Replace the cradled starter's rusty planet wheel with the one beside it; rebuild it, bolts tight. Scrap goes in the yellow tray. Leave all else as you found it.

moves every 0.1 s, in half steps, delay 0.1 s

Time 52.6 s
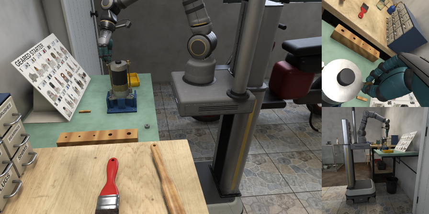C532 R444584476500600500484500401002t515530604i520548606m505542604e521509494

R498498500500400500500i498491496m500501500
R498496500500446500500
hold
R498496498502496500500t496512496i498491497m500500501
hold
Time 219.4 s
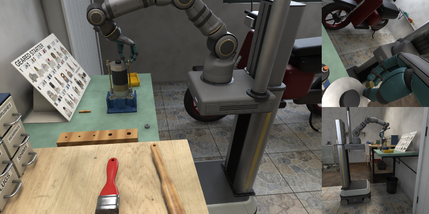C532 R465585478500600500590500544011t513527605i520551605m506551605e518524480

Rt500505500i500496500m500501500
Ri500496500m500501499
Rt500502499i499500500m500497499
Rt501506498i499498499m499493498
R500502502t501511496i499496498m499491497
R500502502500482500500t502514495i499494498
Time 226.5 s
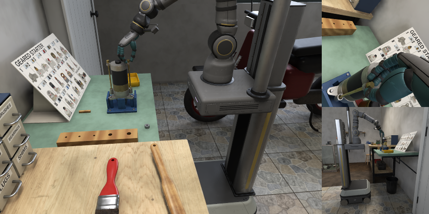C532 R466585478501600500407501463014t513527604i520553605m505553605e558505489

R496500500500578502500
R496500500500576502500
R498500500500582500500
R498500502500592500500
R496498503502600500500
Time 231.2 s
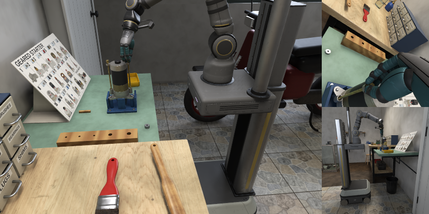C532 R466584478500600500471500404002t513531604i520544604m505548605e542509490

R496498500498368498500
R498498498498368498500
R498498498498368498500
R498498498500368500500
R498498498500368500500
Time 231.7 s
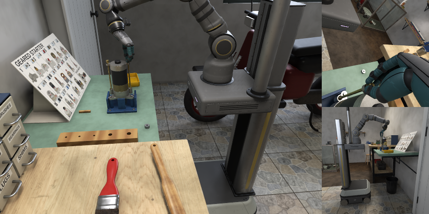C532 R466584478500600499567500426002t513531604i520544604m505548605e521520491

R498498498500376500500
R498498498500416498500t496509497i499496499e486516470
R498498498502458498500
hold
R500498498
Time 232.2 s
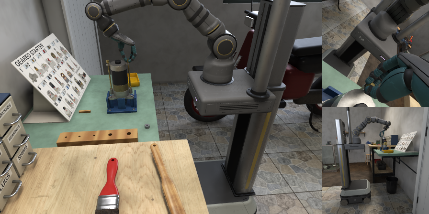C532 R465584478500600499600499495002t513531604i520544605m505548605e515526485

hold
Rt498507497i500497499m500495498
Rt499502499i500499499m500498499
Rt500499500i500501500m500501500
Rt500499500i500502500m500501500
Rt500498500i500502500m500502500
Rt500497500i500502500m500502500
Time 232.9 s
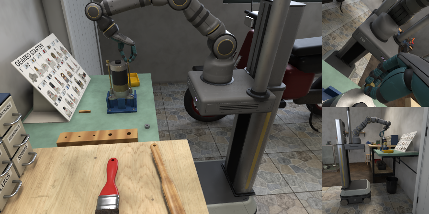C532 R465584478500600499600500496005t513530604i520546605m505550605e515526485

Rt500497500i499503500m500503500
R500498500m500502500
Rt500499500
hold
R500500502500508500500t500501500
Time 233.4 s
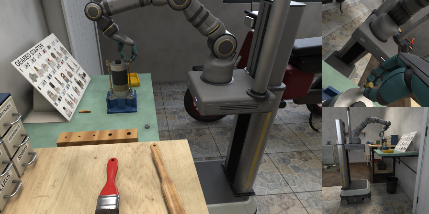C532 R465584478501600500600499496012t512527604i519550605m505553605e515526485

R500500502500546500500i500499500
R500502502500590500500
R500500502500622500500
R500500502500632500500
R500500500500632500500
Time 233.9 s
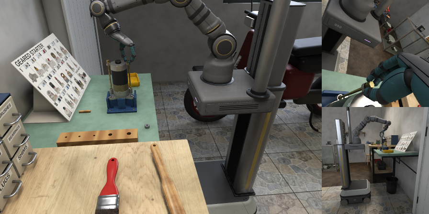C532 R465584478500600500582500443011t512528604i520550605m505553605e517524488

R500502502500632500500i500499499
R500502502500632500500
R500500502500632500500
R500500502500632500500
R500500502500624500500i500499500
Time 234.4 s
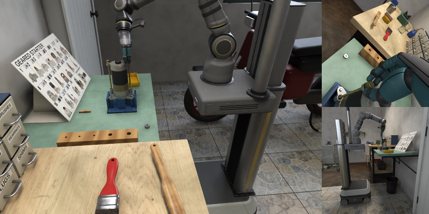C532 R465585478500600500492500400011t512528604i520549605m505553605e534512491

R500502502498586500500
hold
R498500502500510500500
hold
hold
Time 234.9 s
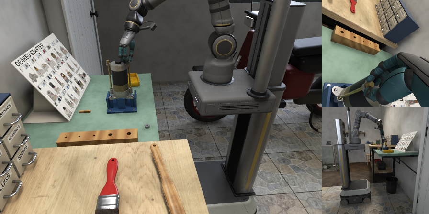C532 R465585478501600499446500416011t512528604i520549605m505553605e547507490

Rt500501500i500501500m500497500
Rt500503500m500495500
hold
Rt500500501i500501501m500495500
Rt500498500m500495500
Ri500501500m500495500
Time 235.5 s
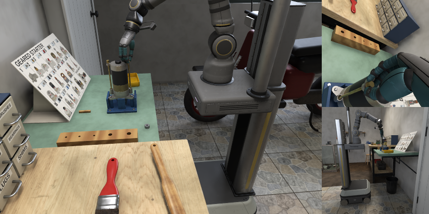C532 R465585478501600500446500416008t512529604i520550605m505548605e547507490

Rt501504499i500498499m500499499
Rt501508498i499496499m500498498
hold
Rt501507498
R500498500500492500500t501508498i500497499m500498499
R500498500500454500500t501509497i500496498
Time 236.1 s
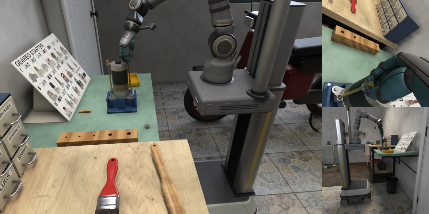C532 R465585478501600500446500416005t512530604i520549605m505545604e547507490

R498498500500410500500
R498498500500380500500m500498499
R498498500498372500500t501509497i499495498m500498499
R500498498498370500500t502510497i498494498m500498499
R502500500498370500500t502511497i498493498m500497499e417554490
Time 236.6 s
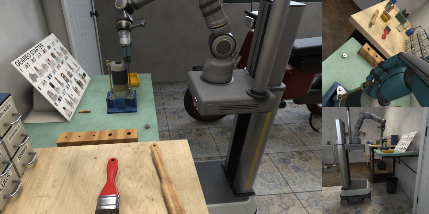C532 R465584478500600500510500400002t512532603i520549605m505543604e532513492

R502500500500370500500
R502500500500378500500i499492497
R500498500500416500500i499491497
R500496502
R502496502500490500500
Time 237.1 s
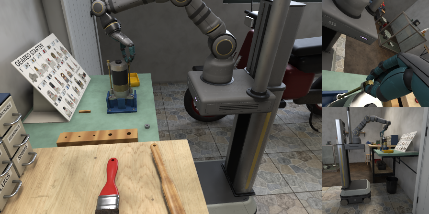C532 R465584478500600500587499450000t512533604i520549605m505542604e517523489

hold
hold
Rt502511496i498491497
hold
Rt502508498i498493498
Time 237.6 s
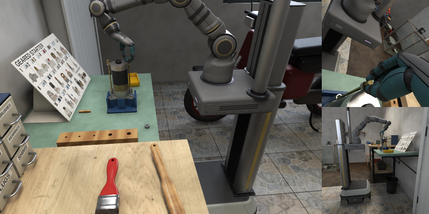C532 R465584478500600500589499454000t512533604i521549605m505542604e517524488

Rt501503499i499498499m500499500
Rt500499500i500501500m500501500
Rt500499500i500502500m500502500
Rt500498500i500502500m500503500
Rt500498500i500502500m500503500
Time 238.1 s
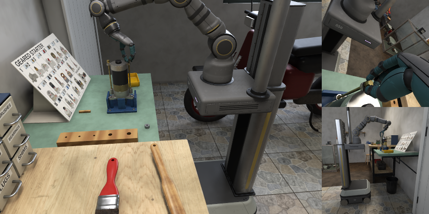C532 R465584478500600500589499454003t512531604i521550606m505543604e517524488

Rt501496500i500504500m500505501
Rt501496499m500505500
Rt501498500i500501500
Rt500499500i500499500
Rm500503501
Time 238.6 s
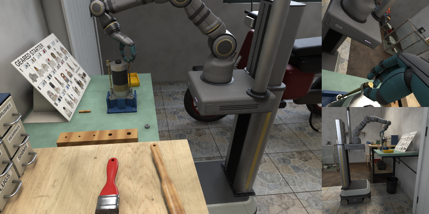C532 R465584478500600500589499454012t512527604i521554605m505549604e517524488

Rt500499500i499499500m500503501
Rm500503501
hold
Rt500499501
hold
R498498502500504500500
R498488502500530500500
R498478502500560500500t501498500i500502500m500503501
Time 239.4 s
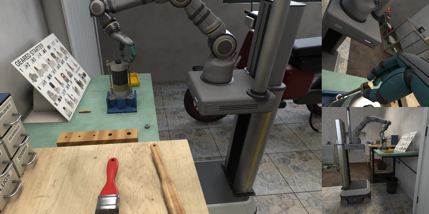C532 R465584478500600500588500452015t512525605i520553605m505552605e517524488

R496476502500582500500t501492500i500508500m500509501
R494482501500590500500t500487500i500513500m500514501
R492490499500592498500t500483500i500517500m500517500
R492494501500594500500t500481500i500518500m500518500
R492496501500594500500t500481499i500519499m500518499
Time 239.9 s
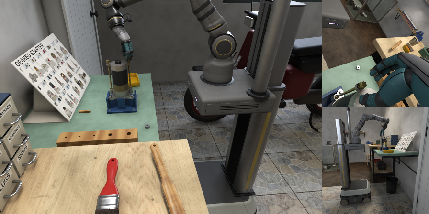C532 R464580478501600500541500409043t513512605i520567606m505568606e525517491

R492496501500592500500t500481498i500518499m500518499
R490498499500592500500
R488498499500592500500t500492499
R488498499500592500500
R486498500500592500500
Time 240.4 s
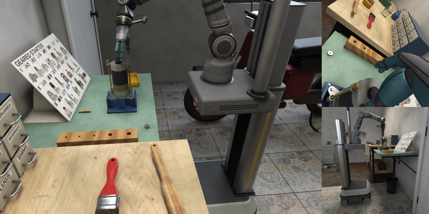C532 R462580477501600500468500405081t512490603i520588605m505588605e539510491

R486500500500592500500
R486500500500592500500
R490500499502592500500
R490498499502592500500
R490498499502588502500
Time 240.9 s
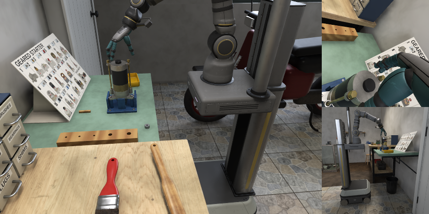C532 R459580477502600500413502451081t512490603i520588605m505588605e552506489

R490498499500586502500
R490500497500582500500
R490500499500584500500
R488500501500586500500
R488498503502592502500
